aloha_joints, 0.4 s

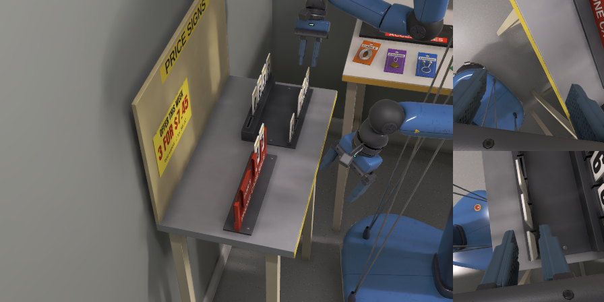R joints 30 -6 108 35 -109 83, 385 -251 127, 12 54 -83, 97 -22 0, 27. L joints 5 -32 132 3 -78 -144, 322 225 130, 38 -2 -93, 60 -76 26, 94. Torso joints 831. Base. Camera 466 1259 1246, 8 -71 -70, -100 -7 -5
[0.084, -0.561, 2.306, 0.049, -1.361, -2.520, 1.00, 0.515, -0.102, 1.889, 0.603, -1.911, 1.451, 0.29, 0.831, 0.000, 0.000, 0.000]

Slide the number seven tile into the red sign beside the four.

[0.082, -0.561, 2.306, 0.048, -1.361, -2.518, 1.00, 0.520, -0.100, 1.887, 0.593, -1.916, 1.444, 0.29, 0.831, 0.000, 0.000, 0.000]
